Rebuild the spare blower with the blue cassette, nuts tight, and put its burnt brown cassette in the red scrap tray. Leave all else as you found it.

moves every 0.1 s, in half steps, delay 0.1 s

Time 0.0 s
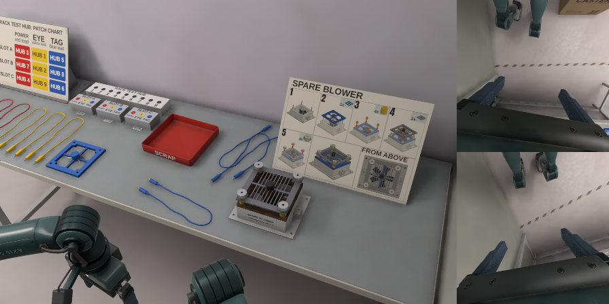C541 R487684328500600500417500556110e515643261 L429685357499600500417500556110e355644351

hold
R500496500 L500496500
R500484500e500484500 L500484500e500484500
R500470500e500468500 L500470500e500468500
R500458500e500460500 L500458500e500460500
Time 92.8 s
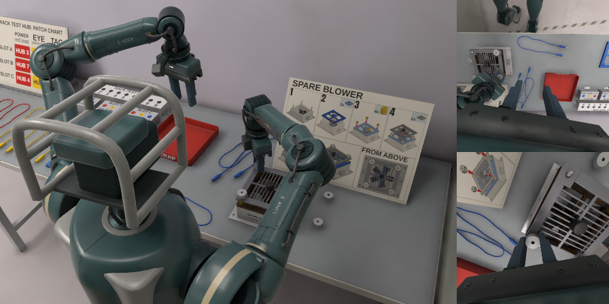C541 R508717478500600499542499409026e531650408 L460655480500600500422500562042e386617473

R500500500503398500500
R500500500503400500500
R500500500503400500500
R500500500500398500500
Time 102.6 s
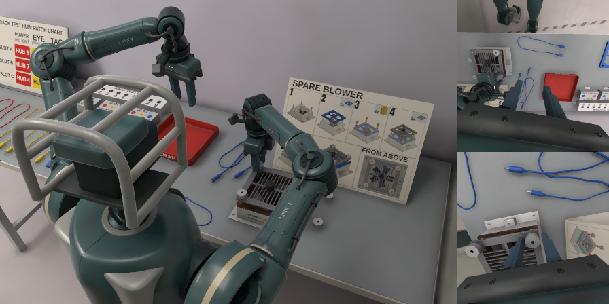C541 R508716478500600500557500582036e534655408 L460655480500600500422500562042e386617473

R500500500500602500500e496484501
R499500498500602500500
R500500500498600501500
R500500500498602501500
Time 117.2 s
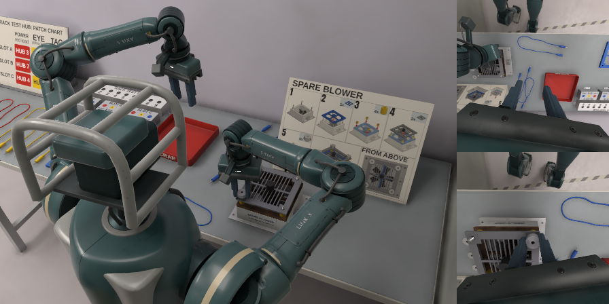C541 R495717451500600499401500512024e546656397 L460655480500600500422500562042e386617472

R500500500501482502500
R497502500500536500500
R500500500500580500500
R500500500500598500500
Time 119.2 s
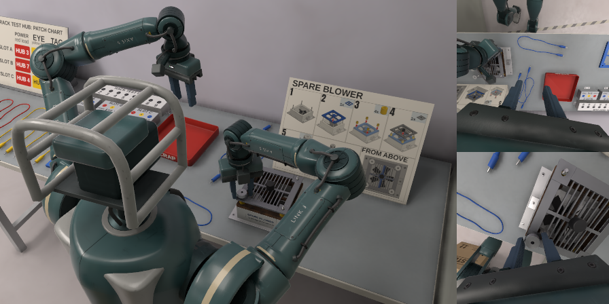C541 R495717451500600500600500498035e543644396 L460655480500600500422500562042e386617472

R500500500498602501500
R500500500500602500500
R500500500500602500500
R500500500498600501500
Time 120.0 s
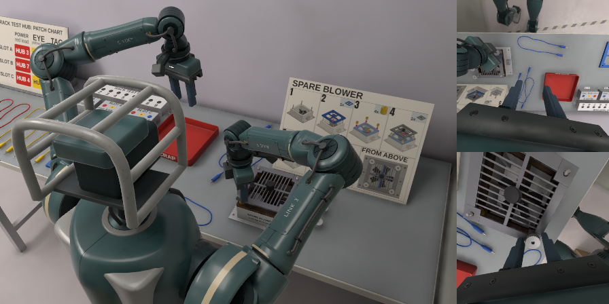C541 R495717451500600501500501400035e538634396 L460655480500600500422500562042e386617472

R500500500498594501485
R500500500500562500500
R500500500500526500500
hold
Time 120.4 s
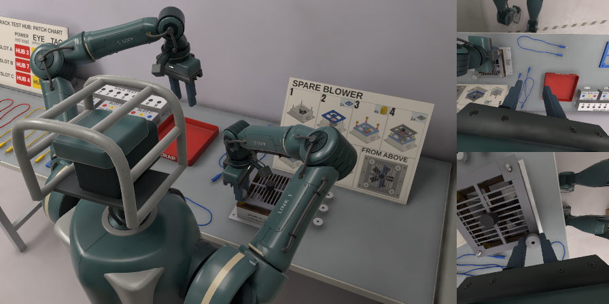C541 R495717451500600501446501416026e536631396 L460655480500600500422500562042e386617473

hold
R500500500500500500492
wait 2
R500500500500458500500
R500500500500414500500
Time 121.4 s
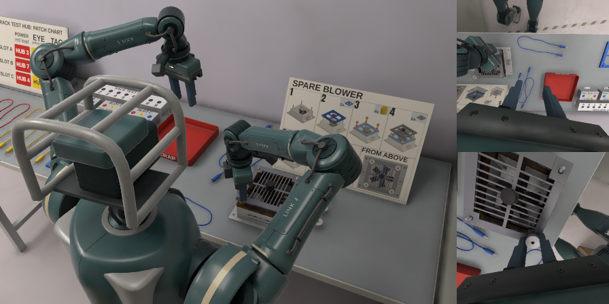C541 R495717451500600500532500405026e540638396 L460655480500600500422500562042e386617472

R500500500502398499500e508518501
R500500500500398500500
R500498500501398502500
R500498500501400502500
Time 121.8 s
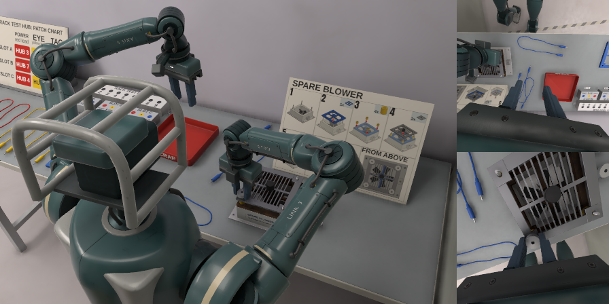C541 R495717451500600500589500455026e543643397 L460655480500600500422500562042e386617472

R500498500501400502500
R500498500503398500500e504514502
R500498500503398500500
R500498500500398500500
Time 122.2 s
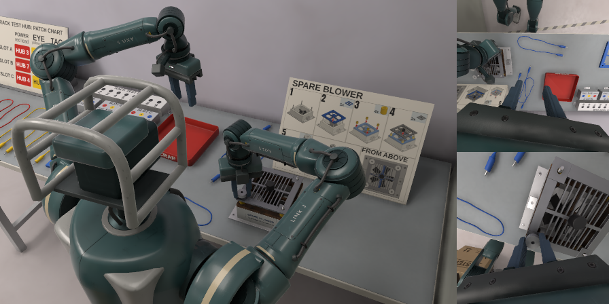C541 R495717451500600500595500530026e544646397 L460655480500600500422500562042e386617472

R500498500500398500500
R500498500500400500500
R500498500502400499500e504510499
R500498500502398499500
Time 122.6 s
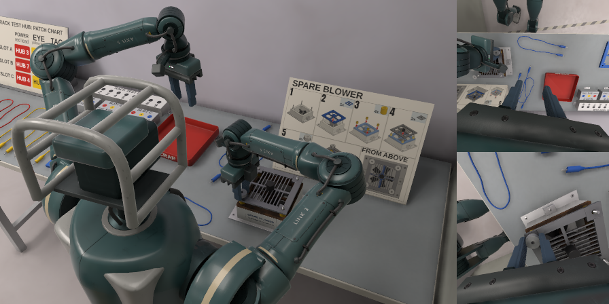C541 R495717451500600500547500588026e545650397 L460655480500600500422500562042e386617472

R500498500500398500500
R501498502500398500500
R501498502501398502500e503504498
R501498502503398500500
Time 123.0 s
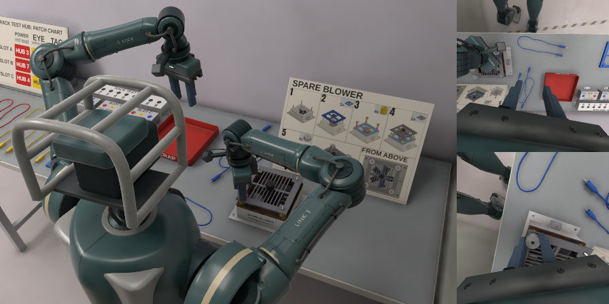C541 R495717451500600499471501596026e546652397 L460655480500600500422500562042e386617472

R501498502502400499500
R501498502502398499500
R501498502502398499500
R501498502502398499500
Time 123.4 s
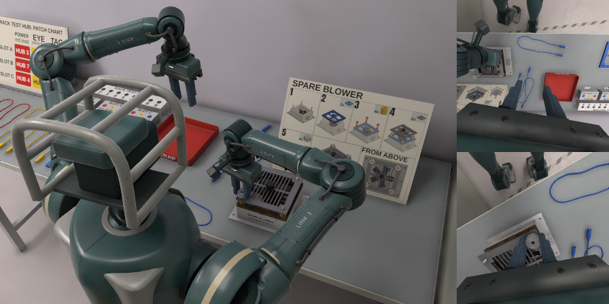C541 R495717451500600500412500548026e546655397 L460655480500600500422500562042e386617472

R501498502502400499500
R501498502502406499510
R501498502500438500500
R500500500500480500500
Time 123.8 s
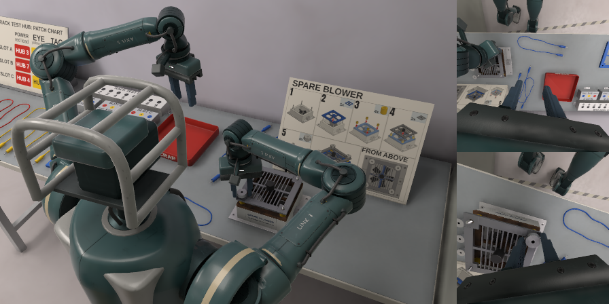C541 R495716451500600500401500486036e547657397 L460655480500600500422500562042e386617472

R499502498500536500500e500490497
R499500498500580500500
R500500500500598500500
R500500500498602501500
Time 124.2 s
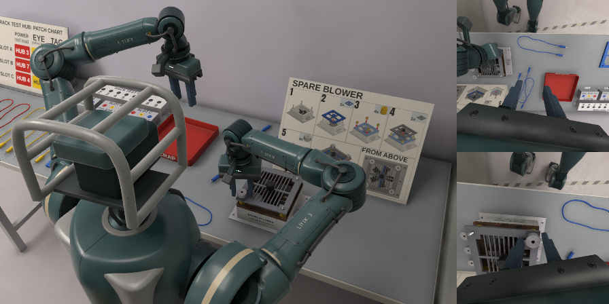C541 R495717451500600500406500533036e546655397 L460655480500600500422500562042e386617472

R500500500498602501500
R500500500498602501500
R500500500500602500500
R500500500500602500500e496484501
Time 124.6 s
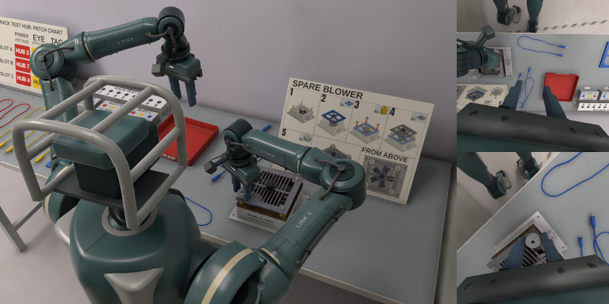C541 R495717451500600500457500590036e546654397 L460655480500600500422500562042e386617472

R499500498498600501500
R500500500498600501500
R500500500500602500500
R500500500500602500500
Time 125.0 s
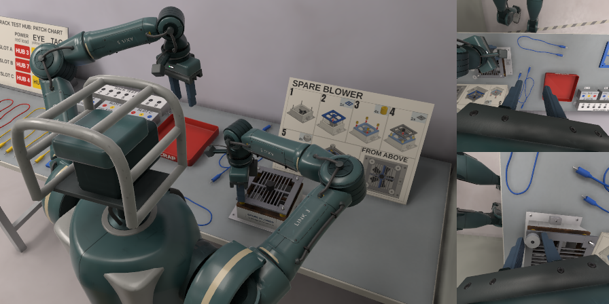C541 R495717451500600500532500595036e545651397 L460655480500600500422500562042e386617473

R500500500500600500500e494482499
R500500500500600500500
R500500500498600501500
R500500500498602501500
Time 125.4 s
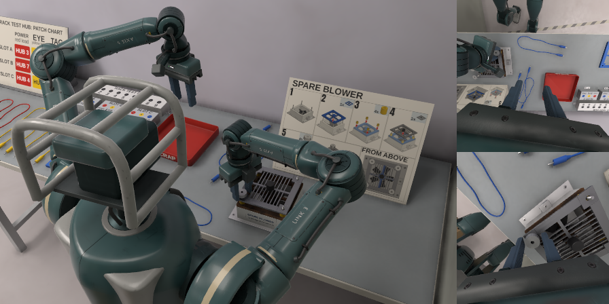C541 R495717451500600500589500545036e544647397 L460655480500600500422500562042e386617472

R500500500500602500500
R500500500500602500500e492478499
R500500500500602500500
R500500500498602501500
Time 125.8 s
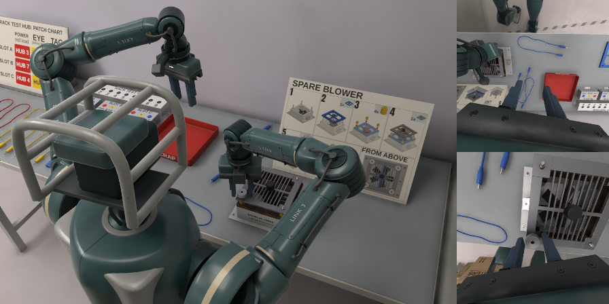C541 R495717451500600500595500470036e543643396 L460655480500600500422500562042e386617472

R500500500498602501500
R500500500500600500500
R500500500500600500500
R499500498498602501500
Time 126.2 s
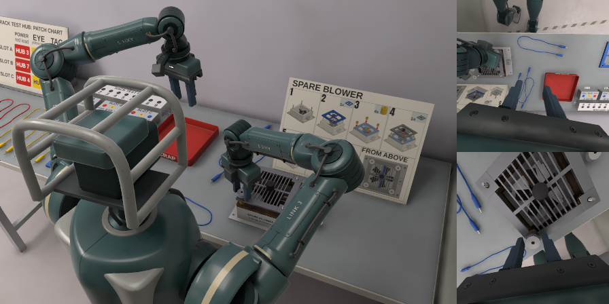C541 R495717451500600500547500412036e541639396 L460655480500600500422500562042e386617472

R500500500498602501500e483472500
R500500500498600501500
R500500500500600500500
R500500500499594498485
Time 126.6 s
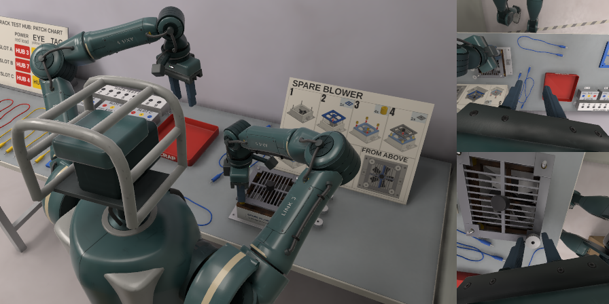C541 R495717451500600501472501404036e538633396 L460655480500600500422500562042e386617472

R500500500498562501500
R500500500498526501500
R500500500500508500500
hold
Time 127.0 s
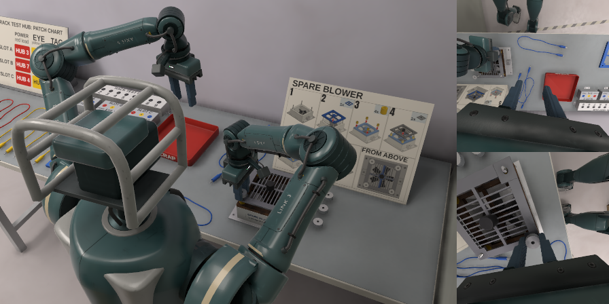C541 R495717451500600500445500417026e536631396 L460655480500600500422500562042e386617472

R500500500500500500492
hold
R500500500500492500500
R500500500500456500500
R500500500500418500500
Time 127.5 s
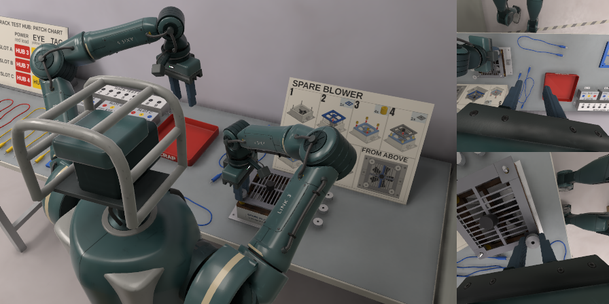C541 R495717451500600500457500410026e537632396 L460655480500600500422500562042e386617472

R500500500500402500500
R500500500502398499500
R500500500503398500500
R500500500501398502500
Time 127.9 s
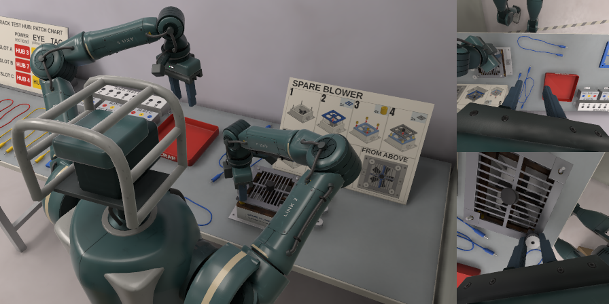C541 R495717451500600500532500405026e540638396 L460655480500600500422500562042e386617472

R500500500500400500500
R500498500502398499500
R500498500503398500500e509514499
R500498500501398502500
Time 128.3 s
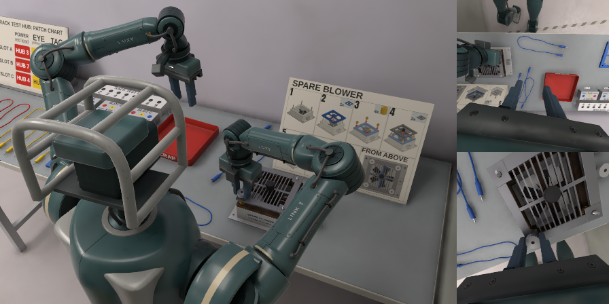C541 R495717451500600500589500455026e543643396 L460655480500600500422500562042e386617472

R500498500501398502500
R500498500503398500500
R500498500503400500500
R500498500500400500500
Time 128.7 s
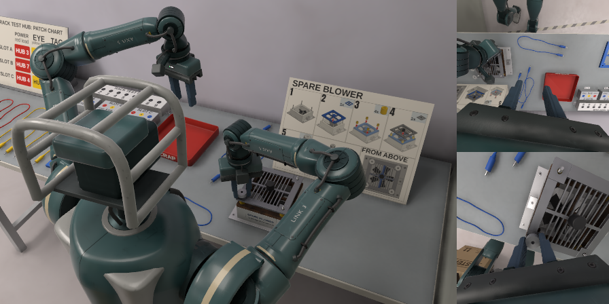C541 R495717451500600500598500521026e544646397 L460655480500600500422500562042e386617472

R500498500500400500500e503510500
R500498500500398500500
R500498500502398499500
R500498500502398499500
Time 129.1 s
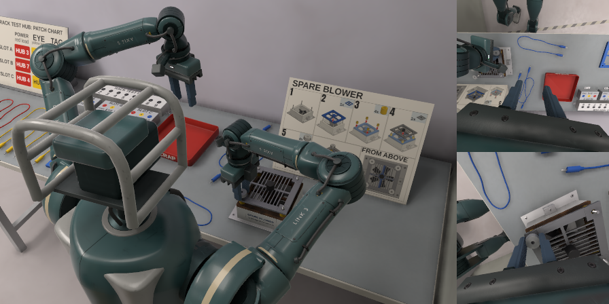C541 R495717451500600500547500588026e545650397 L460655480500600500422500562042e386617472

R500498500500400500500
R501498502500398500500
R501498502500398500500e501508502
R501498502501398502500
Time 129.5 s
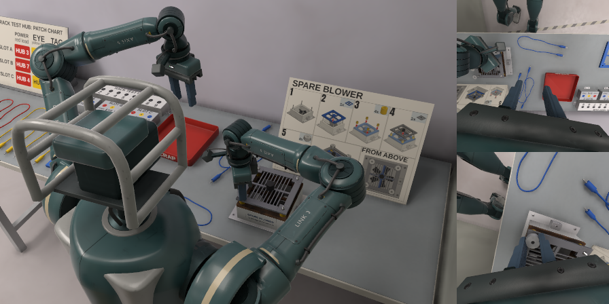C541 R495717451500600499472501596025e546653397 L460655480500600500422500562042e386617472

R501498502503398500500
R501498502503398500500
R501498502502400499500
R501498502502398499500e502502499
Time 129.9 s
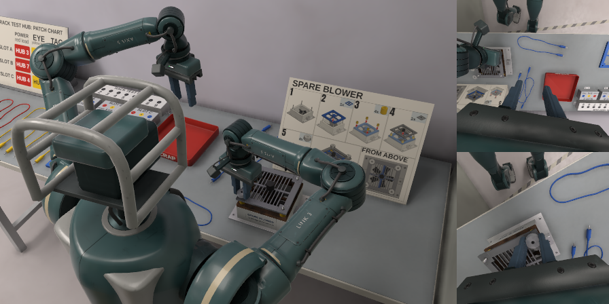C541 R495717451500600499413501549025e546656397 L460655480500600500422500562042e386617472

R501498502503398500500
R501498502503406500511
R501498502502438499500
R501498502500480500500
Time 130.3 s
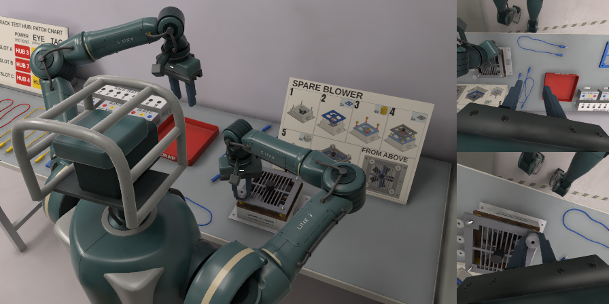C541 R495716451500600500401501486034e547657397 L460655480500600500422500562042e386617472

R499502498500536500500
R499502498500582500500
R500500500500598500500
R500500500498600501500e499486498
